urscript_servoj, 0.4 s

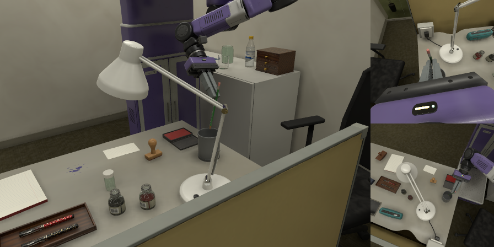R joints 5 107 106 140 -57 -102 30, 640 -311 235, 72 -9 -68, 2 -99 15, 6. Torso joints 378. Camera 1369 -900 553, -77 49 -41, 55 83 -3
servoj([0.0846, 1.8626, 1.8528, 2.4401, -0.9997, -1.7829, 0.5154])
rq_move(241)
set_torso([0.378])

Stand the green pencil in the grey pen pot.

servoj([0.1510, 1.7586, 2.0157, 2.3968, -0.8530, -1.7820, 0.4456])
rq_move(254)
set_torso([0.377])
